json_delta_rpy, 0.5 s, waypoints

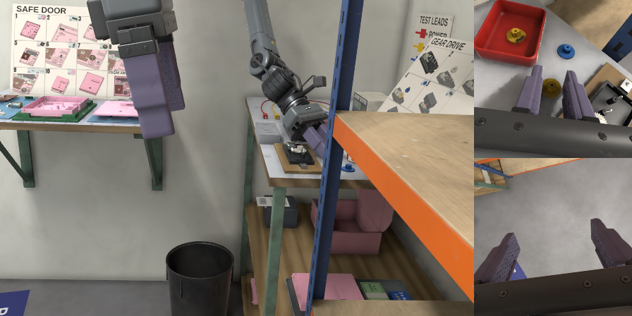R 420 -477 1026, 20 6 -98, 34 -94 1, 94. L 533 108 824, 71 -43 -55, -52 -85 0, 29. Base. Camera 625 -873 1136, -29 90 -34, 95 32 5

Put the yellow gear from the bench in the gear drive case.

{"right": {"position": {"x": 0.1, "y": 0.1, "z": 0.0}}, "left": {"position": {"x": 0.0, "y": 0.0, "z": -1.0}, "grip": 0.08}, "base": {"forward": 0.0, "left": -0.4, "turn_left": 0.0}}
